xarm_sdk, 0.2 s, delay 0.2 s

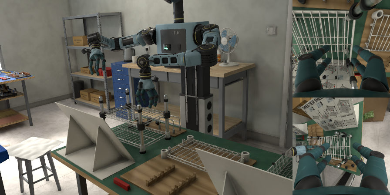R 506 -257 376, 34 47 -82, -1 -87 -50, 53, tips 19 -35 131, 19 35 131, -19 35 131, -19 -35 131. L 476 107 224, 1 1 -100, -2 100 0, 55, tips 18 36 131, 19 -35 131, -19 -35 131, -19 35 131. Base. Camera 1423 1076 627, -67 -69 -26, -70 71 -7
right.set_servo_cartesian([506.3, -257.5, 376.2, -148.7, -16.8, -10.5])
right.set_gripper_position(406)
right.move_thumb(18.5, -34.7, 131.4)
right.move_index(18.6, 34.9, 130.9)
right.move_middle(-18.6, 34.6, 130.8)
right.move_ring(-18.6, -34.6, 131.0)
left.set_servo_cartesian([475.8, 107.1, 223.6, 179.7, 0.4, -178.7])
left.set_gripper_position(417)
left.move_thumb(18.3, 35.7, 131.3)
left.move_index(18.6, -35.3, 131.1)
left.move_middle(-18.6, -35.4, 131.2)
left.move_ring(-18.6, 35.3, 131.1)
base.move(0.0, 0.0, 0.0)

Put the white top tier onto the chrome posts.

right.set_servo_cartesian([506.3, -257.9, 376.1, -148.7, -16.8, -10.5])
right.move_thumb(18.5, -34.9, 131.4)
right.move_index(18.6, 35.2, 130.9)
right.move_ring(-18.6, -34.7, 131.0)
left.set_servo_cartesian([468.6, 253.2, 181.8, 179.4, 0.1, -179.5])
left.set_gripper_position(413)
left.move_thumb(18.3, 35.5, 131.2)
left.move_index(18.6, -34.9, 131.1)
left.move_middle(-18.6, -35.3, 131.2)
left.move_ring(-18.6, 35.7, 131.5)
base.move(0.0, 0.1, 0.0)
